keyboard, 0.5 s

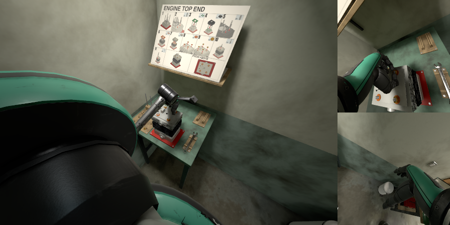R 576 148 -108, 0 100 0, 68 0 73, 96, tips 15 -12 123, 21 106 124, 4 106 125, -13 107 122, -28 104 102. L 31 452 455, -1 100 0, -22 0 -98, 2, tips 17 -34 106, 18 -58 108, 7 -43 69, -10 -40 61, -21 -40 55. Base. Head 43 45. Camera 641, 0 71 70, 100 1 0

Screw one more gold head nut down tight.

L> d3 f1 w2 e55 x2 index 0 1 0 middle 0 0 -3 ring 0 -1 -3 little -1 0 -2
